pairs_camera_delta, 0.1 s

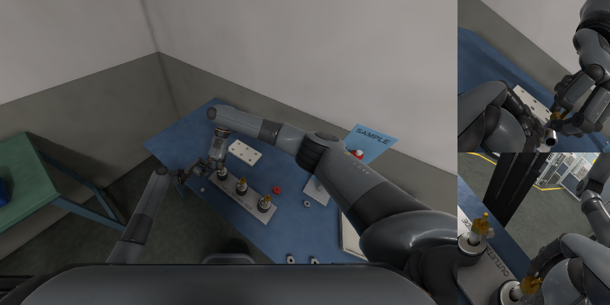R -34 53 689, 1 61 79, -39 73 -56, 23, tips 17 26 123, 25 67 125, 6 65 124, -13 40 67. L -68 80 713, 96 26 12, -13 78 -61, 0, tips 23 -44 81, 23 -47 124, 6 -44 75, -13 -40 67. Base. Head 0 52. Camera 696, 0 -62 -79

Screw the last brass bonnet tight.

R: position x=+2 y=+0 z=+0 rotation rx=-0.1 ry=+15.2 rz=+20.7 grip=-19 thumb thumb_x=+2 thumb_y=+21 thumb_z=-7 index index_x=-1 index_y=-11 index_z=-3 middle middle_x=+0 middle_y=-7 middle_z=-4 ring ring_x=+0 ring_y=+0 ring_z=-3 | L: position x=+1 y=+0 z=+0 rotation rx=+0.0 ry=-0.1 rz=+0.1 thumb thumb_x=+0 thumb_y=+0 thumb_z=-1 index index_x=+0 index_y=-1 index_z=+0 middle middle_x=+0 middle_y=+0 middle_z=+0 ring ring_x=+0 ring_y=+0 ring_z=+0 | base forward=+0 left=+0 turn_left=+0.0
